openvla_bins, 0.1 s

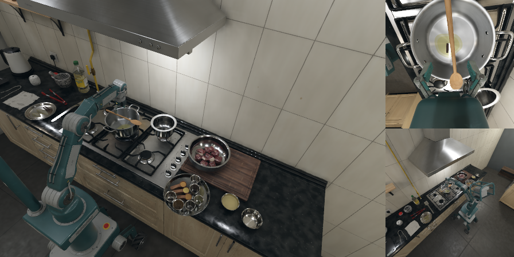R -484 -123 1430, -22 64 73, 50 -57 65, 65. Base. Camera 2038, 9 -72 -69

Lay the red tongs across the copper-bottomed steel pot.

127 128 125 130 127 133 247 128 128 128
